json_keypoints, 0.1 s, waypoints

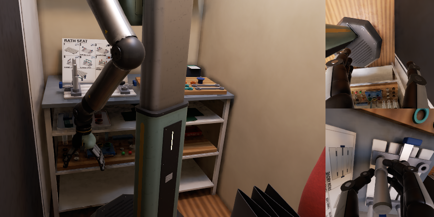R 510 -306 918, 0 -1 -100, -96 27 0, 26, tips 0 -20 144, 23 15 145, 0 24 147, -23 15 145. L 75 251 671, 0 2 -100, 66 75 2, 126, tips 0 76 145, 23 -74 147, 0 -74 147, -23 -74 147. Base. Camera -772 791 1301, 60 -72 -35, -75 -65 6
{"right": {"points": [510.7, -305.0, 1037.8, 532.6, -312.2, 917.8, 488.2, -299.6, 917.8], "thumb": [0.0, -19.8, 144.1], "index": [23.0, 15.3, 145.0], "middle": [0.0, 24.1, 147.2], "ring": [-23.0, 14.7, 145.0]}, "left": {"points": [75.1, 248.0, 791.1, 123.1, 305.4, 672.2, 26.2, 196.1, 670.0], "thumb": [0.0, 75.7, 144.9], "index": [23.0, -74.1, 146.5], "middle": [0.0, -74.1, 146.5], "ring": [-23.0, -74.1, 146.5]}, "base": [0.0, 0.0, 0.000]}

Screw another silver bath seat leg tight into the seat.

{"right": {"points": [509.6, -306.8, 1036.8, 517.6, -321.5, 916.9, 500.1, -294.4, 916.7], "thumb": [0.0, -11.0, 141.0], "index": [23.0, 15.9, 145.0], "middle": [0.0, 13.8, 144.8], "ring": [-23.0, 14.3, 145.0]}, "left": {"points": [74.9, 249.0, 790.8, 123.6, 305.7, 671.9, 25.9, 197.1, 669.8]}, "base": [-0.1, -0.2, 0.000]}
